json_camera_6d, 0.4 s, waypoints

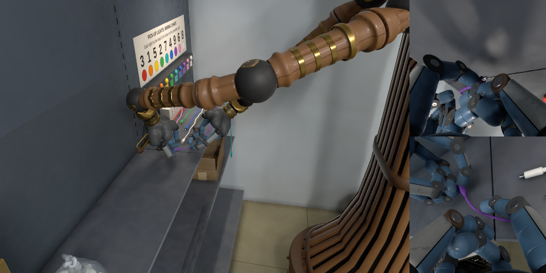R -48 28 1211, -75 65 11, 60 60 53, 0, tips 0 21 150, 20 0 179, 0 -23 103, -20 0 179. L -122 58 1195, 34 63 70, -92 39 9, 0, tips 0 -23 143, 12 1 160, 0 21 100, -14 0 161. Base. Camera 1641, -5 -88 -48
{"right": {"position": [-0.048, 0.028, 1.211], "rotation": [-0.277, -0.462, 0.842, 0.602, 0.599, 0.527], "gripper": 0.000, "thumb": [0.000, 0.021, 0.150], "index": [0.020, 0.000, 0.179], "middle": [0.000, -0.023, 0.103], "ring": [-0.020, 0.000, 0.179]}, "left": {"position": [-0.122, 0.058, 1.195], "rotation": [0.212, 0.671, -0.710, -0.917, 0.387, 0.092], "gripper": 0.000, "thumb": [0.000, -0.023, 0.143], "index": [0.012, 0.001, 0.160], "middle": [0.000, 0.021, 0.100], "ring": [-0.014, 0.000, 0.161]}, "base": [0.000, 0.000, 0.000]}

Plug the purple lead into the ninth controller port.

{"right": {"position": [-0.051, 0.037, 1.208], "rotation": [-0.318, -0.442, 0.839, 0.591, 0.599, 0.540], "gripper": 0.000, "thumb": [0.000, 0.023, 0.148], "index": [0.020, -0.001, 0.179], "middle": [0.000, -0.023, 0.105], "ring": [-0.019, 0.000, 0.179]}, "left": {"position": [-0.122, 0.058, 1.196], "rotation": [0.212, 0.670, -0.712, -0.917, 0.387, 0.091], "gripper": 0.000, "thumb": [0.000, -0.028, 0.136], "index": [0.009, 0.002, 0.157], "middle": [0.000, 0.022, 0.101], "ring": [-0.011, 0.000, 0.159]}, "base": [0.000, 0.000, 0.000]}
